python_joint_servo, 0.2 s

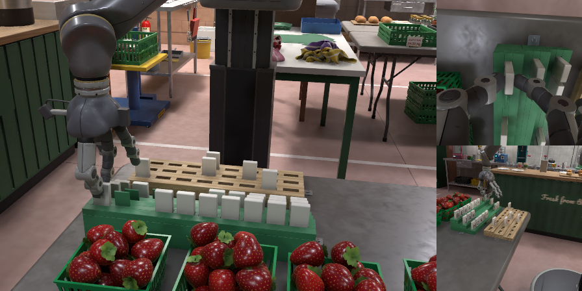R joints -11 86 -50 59 44 69 120, 744 -148 112, 2 0 -100, -100 -4 -2, 8, tips 0 -17 176, 30 111 168, 0 14 178, -30 111 168. Torso joints 925. Base. Camera 1423 217 500, -91 -18 -38, -20 98 2
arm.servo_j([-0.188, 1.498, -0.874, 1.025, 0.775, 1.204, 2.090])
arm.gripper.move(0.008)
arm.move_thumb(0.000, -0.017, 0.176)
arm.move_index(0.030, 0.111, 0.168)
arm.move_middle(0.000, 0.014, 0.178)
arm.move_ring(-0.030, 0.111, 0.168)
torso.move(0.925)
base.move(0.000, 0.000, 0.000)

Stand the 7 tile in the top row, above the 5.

arm.servo_j([-0.188, 1.499, -0.874, 1.024, 0.776, 1.203, 2.090])
arm.gripper.move(0.000)
arm.move_thumb(0.000, -0.016, 0.176)
arm.move_middle(0.000, 0.012, 0.178)
arm.move_ring(-0.030, 0.111, 0.167)
